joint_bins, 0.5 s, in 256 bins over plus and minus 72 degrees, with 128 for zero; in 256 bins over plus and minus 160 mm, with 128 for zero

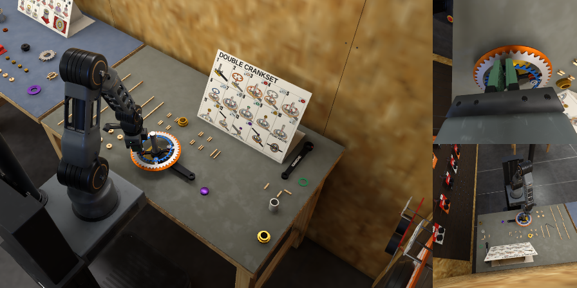R joints -16 20 142 -1 18 -110, 330 76 74, 0 0 -100, 80 59 0, 8. Torso joints 584. Base. Camera -278 -723 1273, 51 36 -78, 58 -82 0

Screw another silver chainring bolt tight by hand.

128 130 124 128 130 207 0 128 128 128 128
